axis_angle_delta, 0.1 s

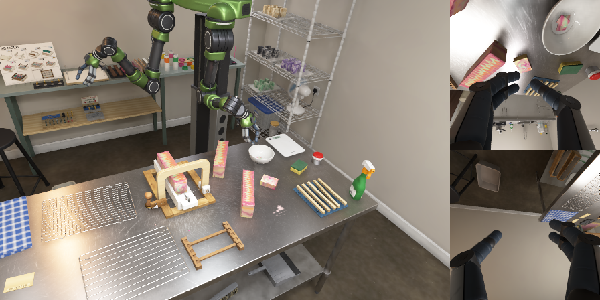R 548 -318 387, 64 0 -77, 0 100 0, 79, tips 0 -48 146, 12 48 147, -12 48 147. L 86 519 212, -4 46 -89, -99 11 10, 16, tips 0 17 145, 12 -16 146, -12 -16 146. Base. Camera 1222 1229 1078, -64 -51 -58, -66 74 8

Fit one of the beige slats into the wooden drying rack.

right position: -0.1 0.0 0.0; gripper: 7.9; thumb: 0.0 0.0 0.0; index: 0.0 0.0 0.0; middle: 0.0 0.0 0.0
left position: -0.3 2.6 0.0; rotation: -0.75 0.46 -0.48 2.1; gripper: 1.7; thumb: 0.0 0.0 0.0; index: 0.0 0.0 0.0; middle: 0.0 0.0 0.0
base: 0.0 0.0 0.0
